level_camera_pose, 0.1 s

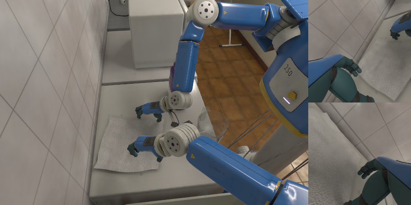R -28 721 539, -12 97 23, -97 -16 17, 75, tips 17 0 124, 21 90 126, 4 89 125. L -24 621 302, 0 100 1, 94 1 -35, 67, tips 15 -6 124, 21 -88 125, 4 -88 125. Base. Camera 763, 0 75 66, 100 0 0
R493680385488597523403484517075t500500500i500500500m500500500 L494655326500600501594501465067t500500500i500500500m500500500 B500500500

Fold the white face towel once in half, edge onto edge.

R490673383493599514401491514073t499503501i500501500m500501500 L491659328498600501597502477072t500503500i500498500m500498500
